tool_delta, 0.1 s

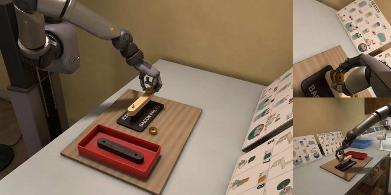R 23 467 782, -2 100 1, 98 2 -22, 22, tips 11 22 104, 20 54 105, 5 58 105, -9 36 48. Base. Camera 559, 1 54 84, 100 -3 0

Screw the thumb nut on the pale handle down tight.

R498502499498500578485t504511497i499495499m500493498r500500500 B500500500
